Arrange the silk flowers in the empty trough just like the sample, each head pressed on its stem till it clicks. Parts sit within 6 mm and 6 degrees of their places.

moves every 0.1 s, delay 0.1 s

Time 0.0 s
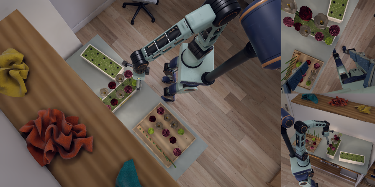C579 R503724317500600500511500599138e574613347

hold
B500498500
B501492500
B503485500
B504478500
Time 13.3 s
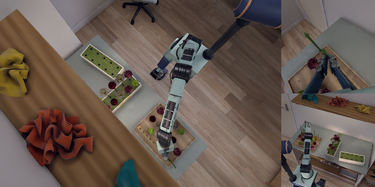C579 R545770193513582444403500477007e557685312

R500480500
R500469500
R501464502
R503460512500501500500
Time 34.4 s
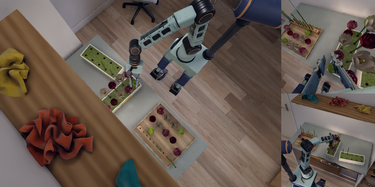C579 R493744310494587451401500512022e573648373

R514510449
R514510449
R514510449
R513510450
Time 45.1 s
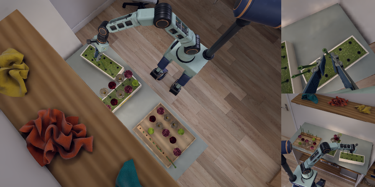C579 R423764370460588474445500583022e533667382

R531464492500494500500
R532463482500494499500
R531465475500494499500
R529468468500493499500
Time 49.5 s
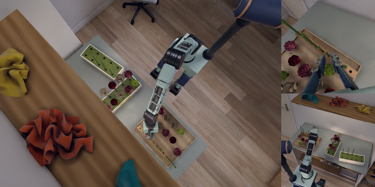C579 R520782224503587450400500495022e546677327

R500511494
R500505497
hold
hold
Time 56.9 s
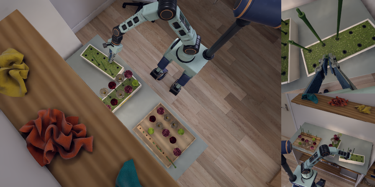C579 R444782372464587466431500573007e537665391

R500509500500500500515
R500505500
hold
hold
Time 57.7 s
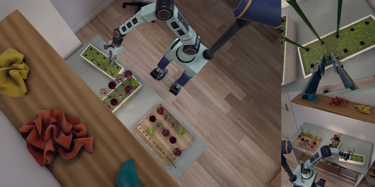C579 R444787372464586465431500573022e535667393

hold
R505494505
R511486510
R516477512500497500500
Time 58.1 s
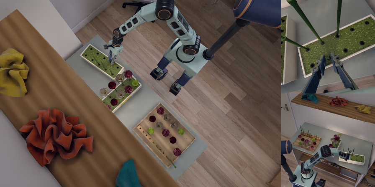C579 R445786372464587465431500573022e536666393

R520471510500492500500
R522463501500488499500
R524458491500487499500
R525456484501485500500
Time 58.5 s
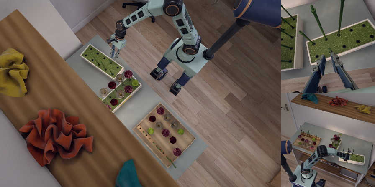C579 R452775376466586463426500567022e545659393

R526459479500485500500
R526461474500484499500
R526466471500484499500
R527468466500484499500
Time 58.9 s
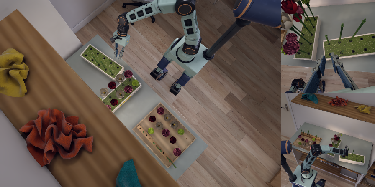C579 R463757368474587457413499550022e558652388

R528473463500484499500
R528479461499485500500
R528484457499485500500
R526490456500486499500
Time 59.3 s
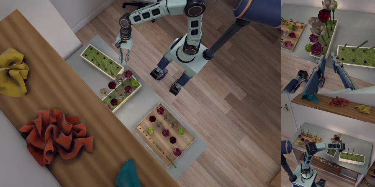C579 R475744353486587453404499528022e567649383

R525496453500486499500
R523501452499488500500
R522505453499489500500
R520509452499491499500
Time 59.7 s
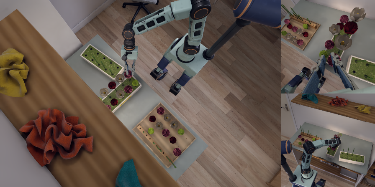C579 R486740333496587451400500507022e570648380

R517513452500493500500
R516515452500496500500
R515517452
R513519453
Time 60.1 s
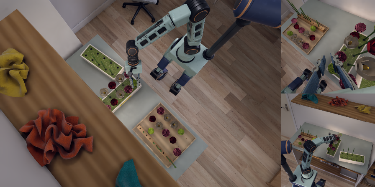C579 R495746310503587451400500494022e567649376

R512520452
R511520453
R510521454
R509521454
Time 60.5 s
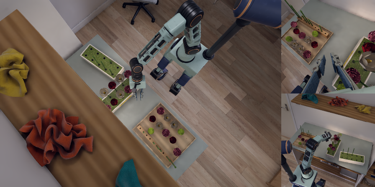C579 R501755289503587451400500494022e559652370

R507522454
R507522454
R507522453
R506522453
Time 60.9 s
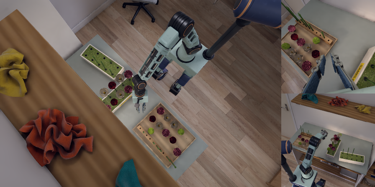C579 R504763271503587451400500494022e550658360

R505522454
R504520458
R504518461
R502514471
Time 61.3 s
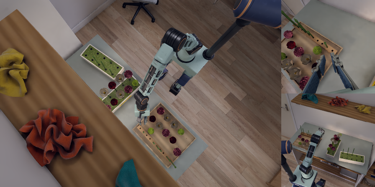C579 R507774248503587451400500494022e544666345

R501510481
R500505491
hold
R500500501499500500500
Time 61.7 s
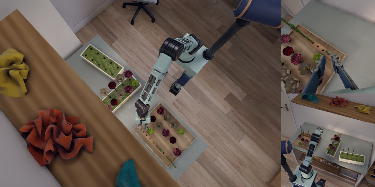C579 R507779239503587451400500494022e543672338

hold
hold
R501506496
R501513493
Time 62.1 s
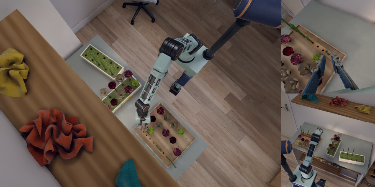C579 R507779239503587450400500494022e542672338

R501519490
R500519490
R500515491
R500511494
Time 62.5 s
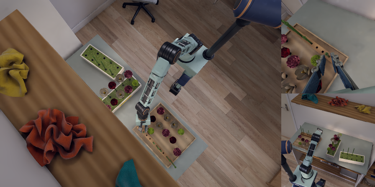C579 R508786235503587450400500494022e540676334

R501506497
hold
R500499500
R500499500500500500478
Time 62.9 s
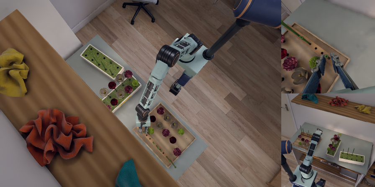C579 R508789233503587450400500494022e539678332

hold
hold
hold
hold
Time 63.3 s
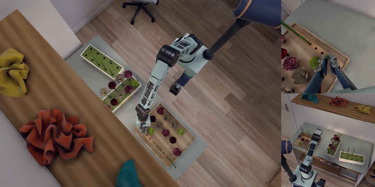C579 R508789233503587450400500494008e539678332

hold
hold
hold
R500490500
R500479500
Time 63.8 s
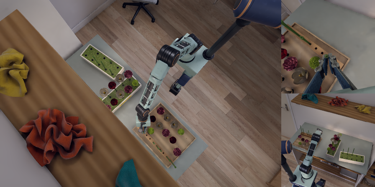C579 R508788233503587450400500494007e539678332

R499469501
R499464503
R497460513
R495459525
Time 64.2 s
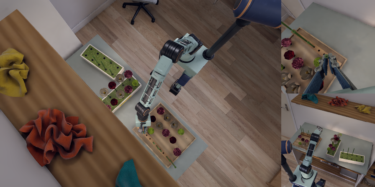C579 R508774235503587450400500494007e543673336

R494462536
R493468543
R493473547
R493477548
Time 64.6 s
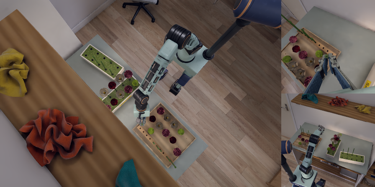C579 R505758251502586450400499495007e549662349

R493479549
R493481551
R493483551
R494485552
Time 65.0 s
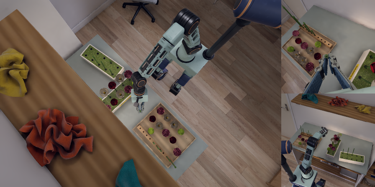C579 R503750270502586449400500495007e557654363

R494487553
R494489553
R494491553
R495492553
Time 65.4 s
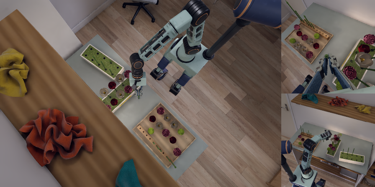C579 R500743296502586449400500495007e566649372

R495493553
R494495555
R493498555501500500500
R492500555
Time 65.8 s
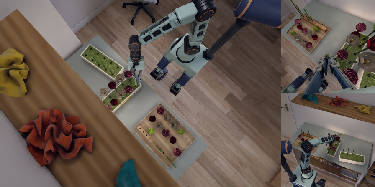C579 R498740319502586449400500495007e574647376

R491503554501501500500
R489506554501503500500
R485511552501506500500
R480516547501510499500
